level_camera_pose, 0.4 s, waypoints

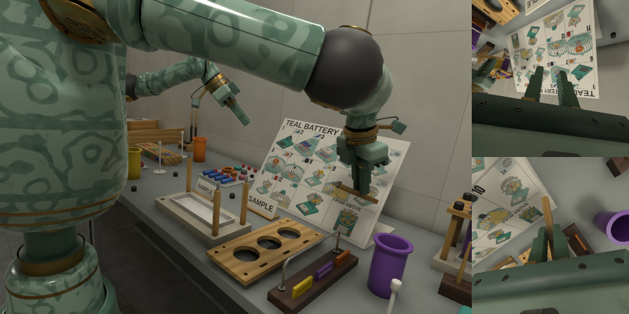R 310 228 639, 25 96 13, 33 5 -94, 11. L 37 125 884, 68 73 -4, 6 1 100, 24. Base. Camera 395, 2 26 96, 100 -7 0
R577557410525596513533505406011 L509531471568573496506501600024 B500500500

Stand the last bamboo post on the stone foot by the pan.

R540557421497598517504517402000
